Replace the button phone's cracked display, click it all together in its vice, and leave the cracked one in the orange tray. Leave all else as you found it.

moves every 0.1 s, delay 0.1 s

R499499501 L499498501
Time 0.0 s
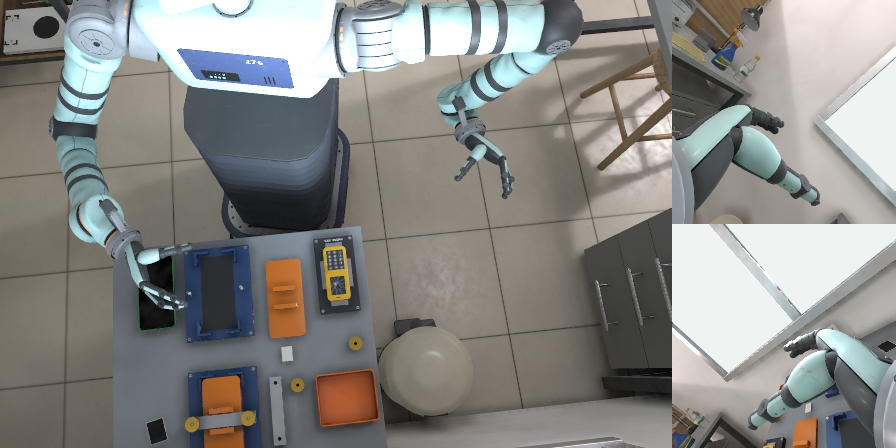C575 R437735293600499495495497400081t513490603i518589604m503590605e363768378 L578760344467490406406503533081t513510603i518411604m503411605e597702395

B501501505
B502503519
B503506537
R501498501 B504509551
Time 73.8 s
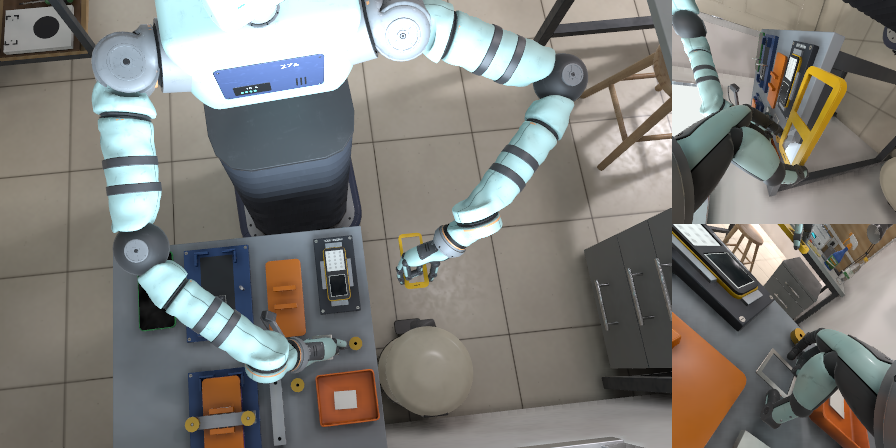C575 R496793264500600500600500508030t513510591i513569591m505537563e420726304 L544774298505587451599501511028t513488604i513432605m505462552e603718379

hold
Rt500502500i500497500
Rt501505500i501495500
hold
Rt501505500i500495501
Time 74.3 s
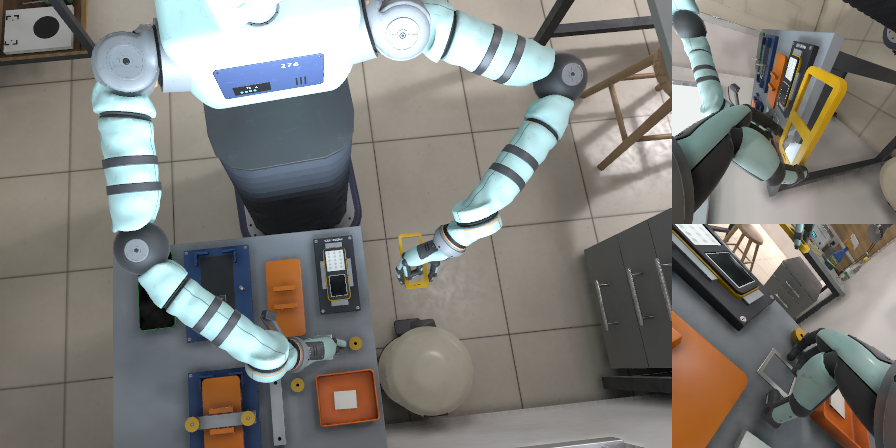C575 R496793264500600500600500508028t513511591i513567591m505537563e420726304 L544774298505587451599501511028t513488604i513432605m505462552e603718379

Rt501504500i500495501
hold
Rt500498500i500499500
Rt500502499i501497499m500500499
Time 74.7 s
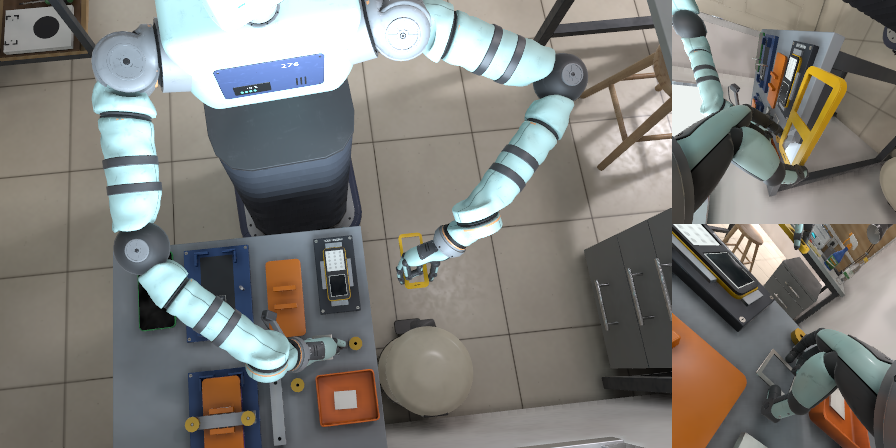C575 R497793264500600500600500508023t514514591i513563592m505537563e420726304 L544774298505587451599501511028t513488604i513432605m505462552e603718379

Rt500505499i501494498m500500497
Rt500508498i501492497
Ri501492498m500500497
R499498501i501491497m500500497
R499497501i501491498
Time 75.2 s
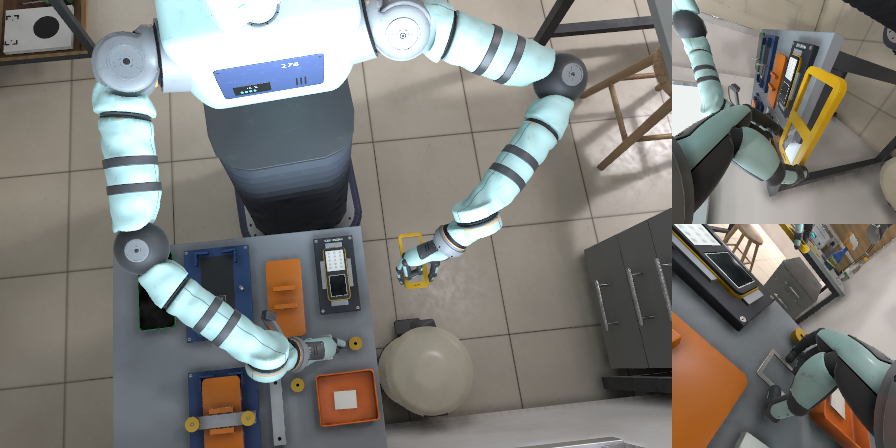C575 R497793264500600500600500508023t513514591i514563591m505537559e420726304 L544774298505587451599501511028t513488604i513432605m505462552e603718379

R499494501m500500497
R499492501
R498490501
R498489502m500500498
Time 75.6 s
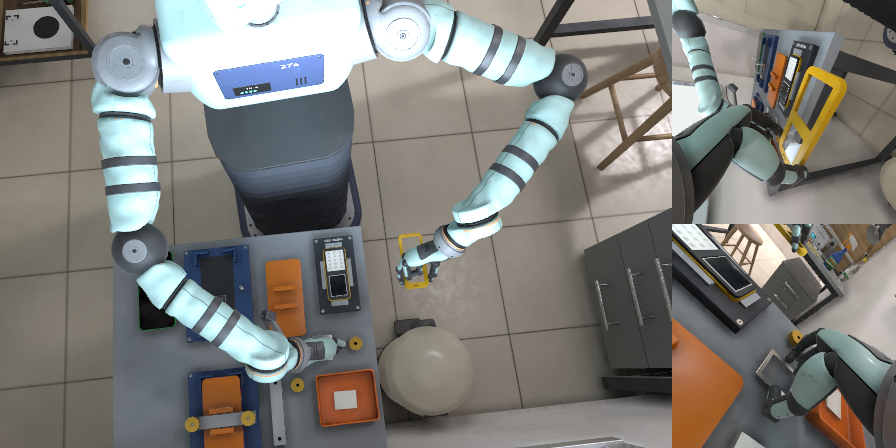C575 R497791264500600500600500508023t513514591i513563592m505537556e420725304 L544774298505587451599501511028t513488604i513432605m505462552e603718379

R499492502
hold
Rm500501498
hold
R499497502
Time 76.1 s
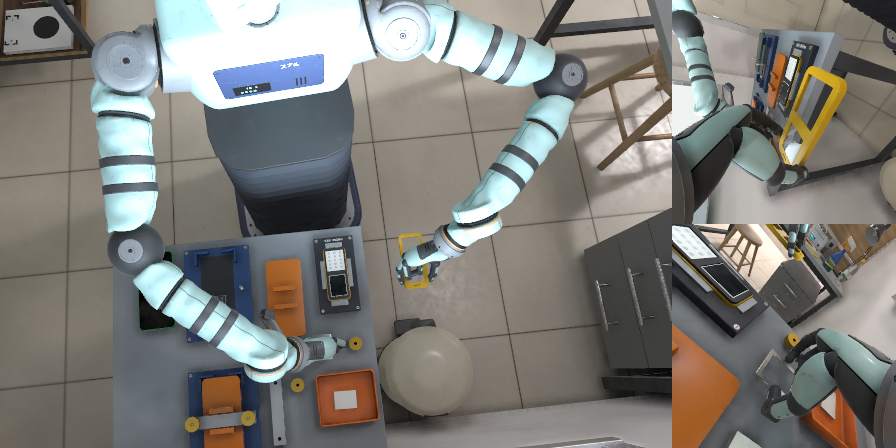C575 R497789264500600500600500508023t513514591i513563592m505537553e419724303 L544774298505587451599501511028t513488604i513432605m505462552e603718379

R500490505e498492497
R501483510
R504481521
R507482533
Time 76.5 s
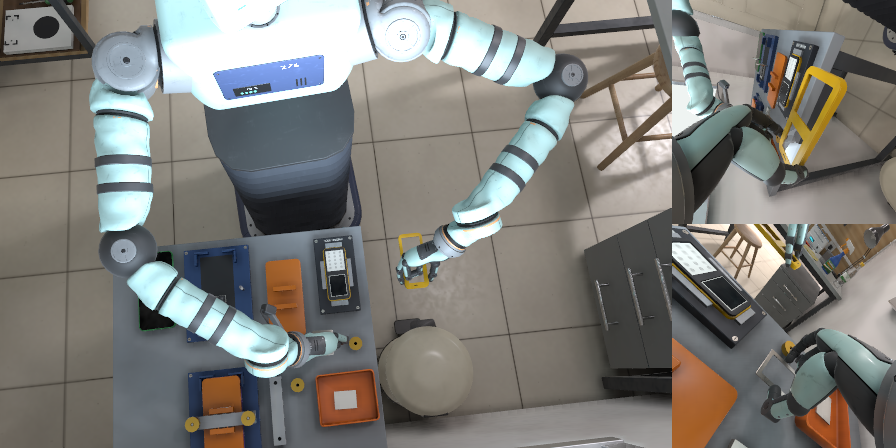C575 R497784267500600500600500508023t513515591i513563592m505538553e417720302 L544774297505587451599501511028t513488604i513432605m505462552e604718379

R509487545501499500500
R511493551501498500500e498484498
R510499546e503488499
R508504537501499499500e505496499
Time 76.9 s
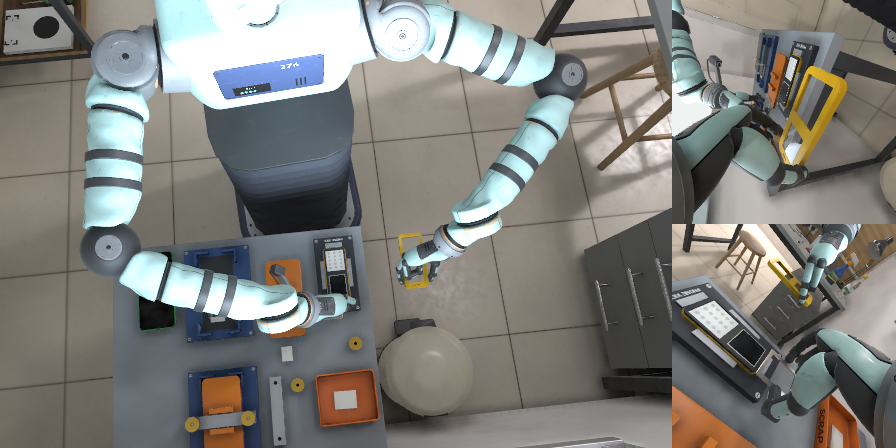C575 R502780286500600500600500509023t513515591i513563592m505538553e413712300 L544774298505587451599501511028t513488604i513432605m505462552e604718379

R506508526e506502500
R503508515501499499500
R500504507
hold
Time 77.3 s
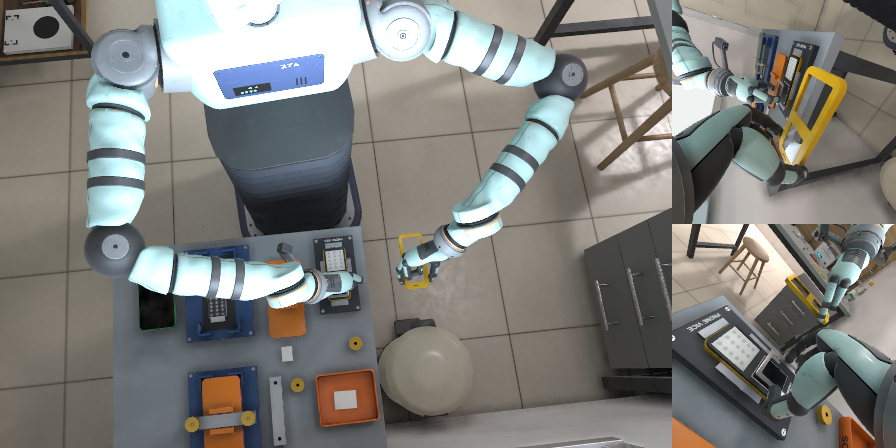C575 R505784296501600501599499510023t513515591i513563592m505538553e415711300 L544774297505587451599501511028t513488604i513432605m505462552e603718379

R499499501
hold
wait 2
R499500501502499500500
R499502501503498500500
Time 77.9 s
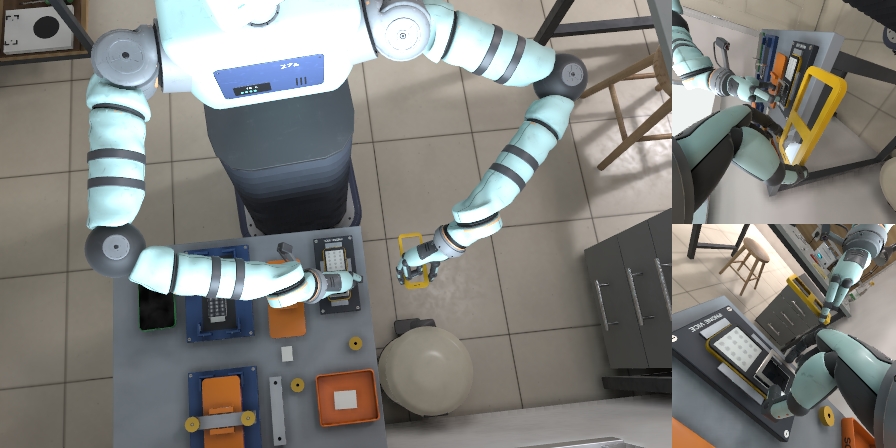C575 R505784296501600501599499511023t513515591i513563592m505538553e415712300 L544774298505587451599501511028t513488604i513432605m505462552e603718379

R499503501
R499503500
R499502501
R499501502
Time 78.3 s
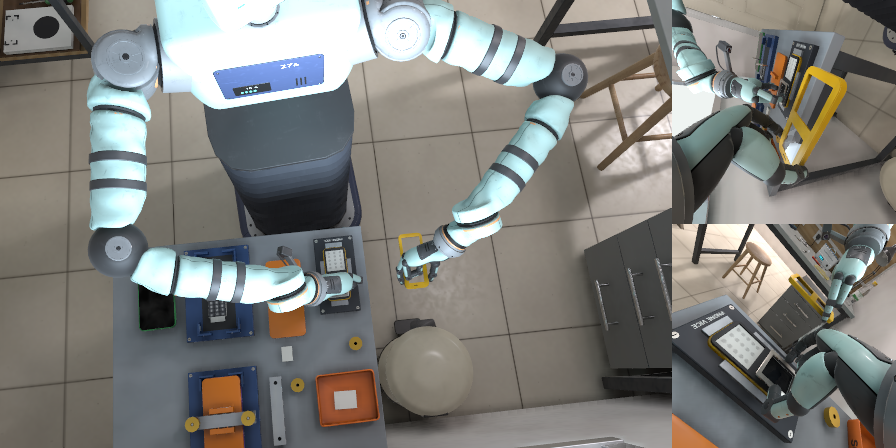C575 R505786296501600504599499512023t513515591i513563592m505538553e415715301 L544774298505587451599501511028t513488604i513432605m505462552e603718379

R499500501
Rt500506499i501493498
R499499501t500502499i500498499
Rt500499500i500501500
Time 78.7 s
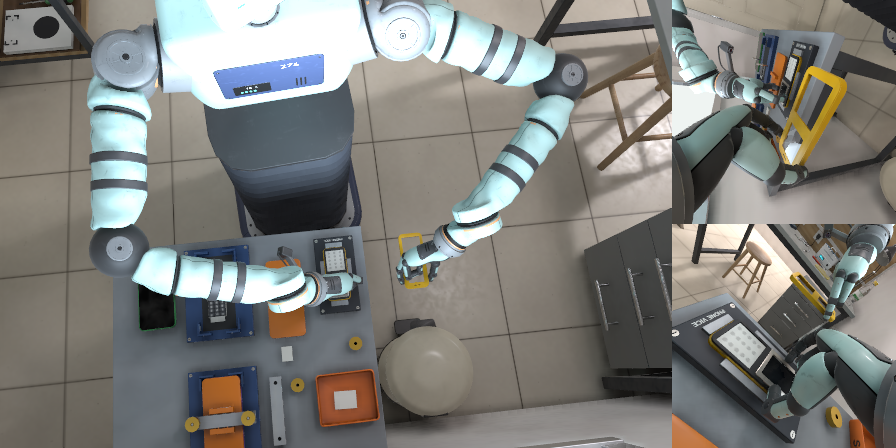C575 R505787296501600504599499512023t513515591i513563592m505538553e415715301 L544774298505587451599501511028t513488604i513432605m505462552e604718379

Rt500498500i500502500
Ri500502500
Rt498496501i499506500m500499503
Rt498497500i499505500m500499506
Rt499498500m500498506
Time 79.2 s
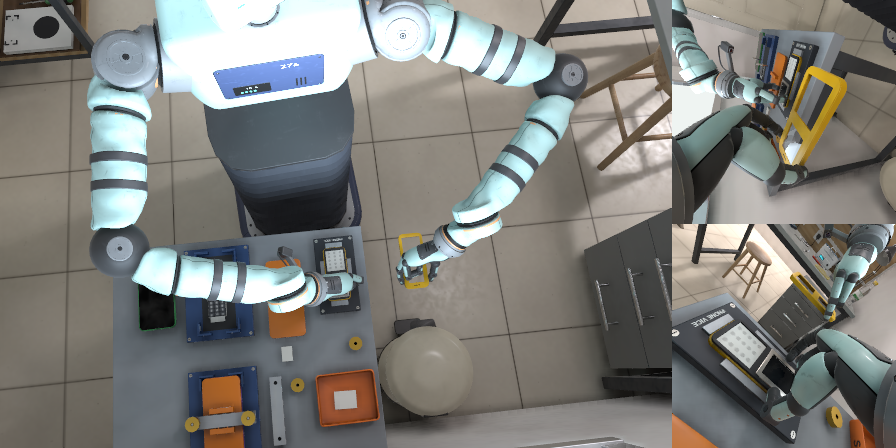C575 R505787296501600504599499512028t513511591i513567592m505537554e415715301 L544774298505587451599501511028t513488604i513432605m505462552e603718379

Rt501499499m500500505
Rm500500504
hold
hold
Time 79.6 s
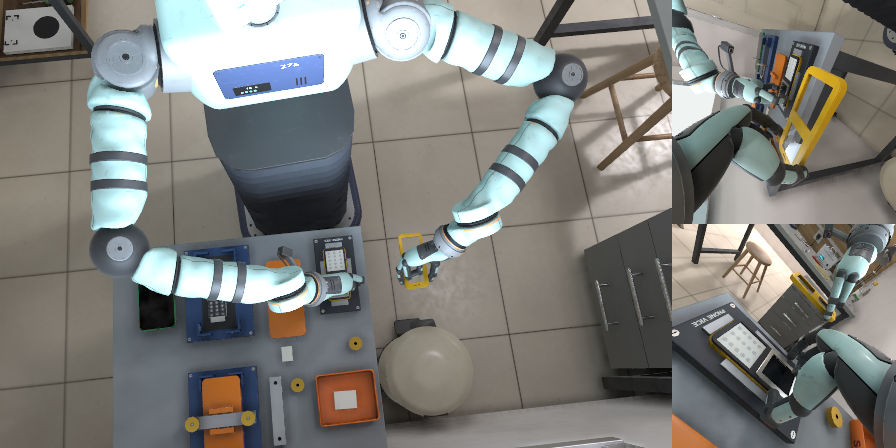C575 R505787296501600504599499512030t513510591i513569592m505536561e415715301 L544774298505587451599501511028t513488604i513432605m505462552e603718379

R499495501m500500501
R499492501t500502500i500498500
R499494501499500500500t500505500i500496500
hold
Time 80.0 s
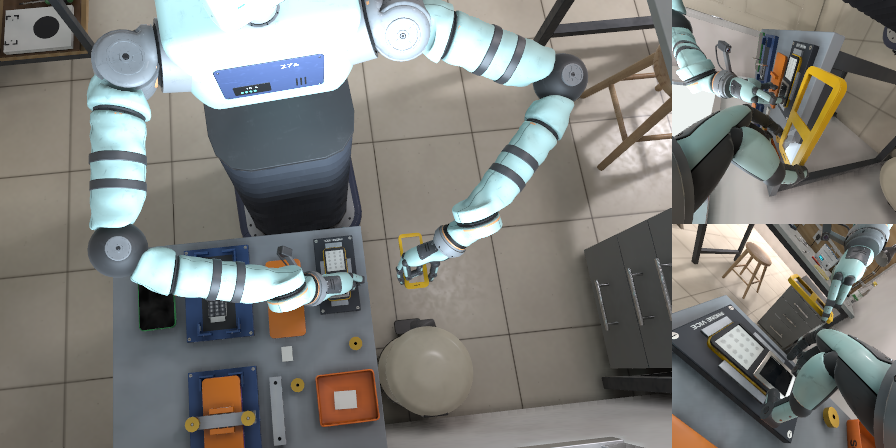C575 R505785296501600504599499512029t513511591i513568592m505536562e415715301 L544774298505587451599501511028t513488604i513432605m505462552e603718379

R499498501498500500500t501505500i501495500
Rt500507498i501492497m500500499
R498498501498500501500t500499500i500498500m500501500
R498499502t500503499i501494498
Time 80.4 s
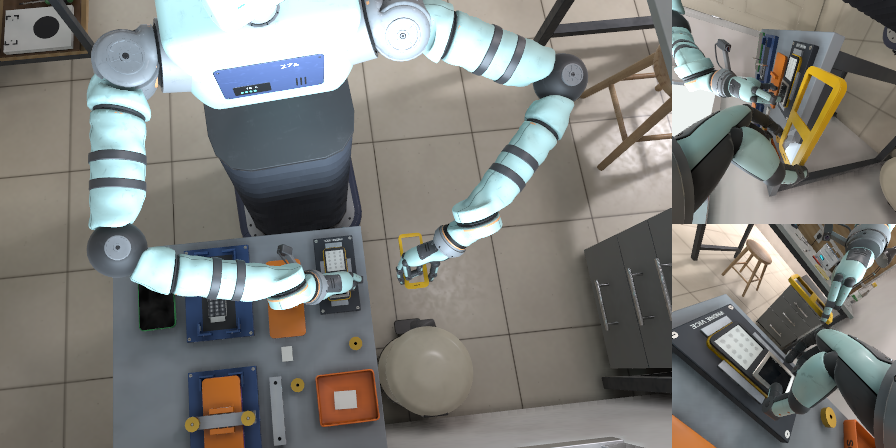C575 R505785296500600502599499512018t513518590i514561590m505536562e415713301 L544774298505587451599501511028t513488604i513432605m505462552e603718379

R499501502499500500500t501513496i502485494m500500498
R499502501t500501500i500499500m500500501
R499503501t500496501i499507502m500500501
R499503501500501500500
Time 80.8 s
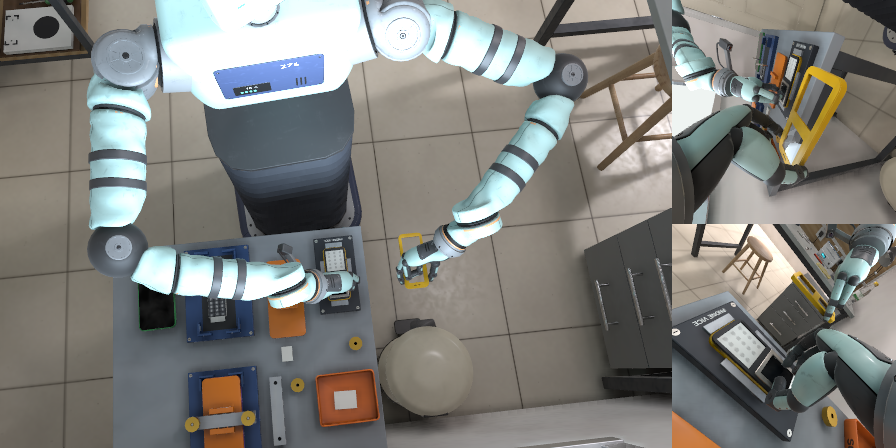C575 R505786296500600500599500512010t514523589i515554589m505537562e415713301 L544774298505587451599501511028t513488604i513432605m505462552e603718379

R499503501
R499503501500501500500
R499505501t500498501i499503502
R499506501500501500500i499504502
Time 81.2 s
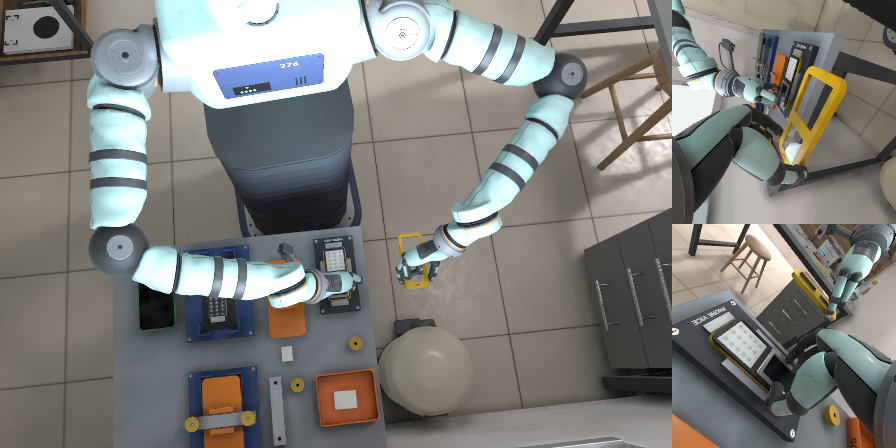C575 R505787296500600500599500511018t513518589i514560590m505537562e416714301 L544774298505587451599501511028t513488604i513432605m505462552e603718379

R498507501t501498502i499504503
R498509501t501498502i499505503
Ri499506504
Rt501497503
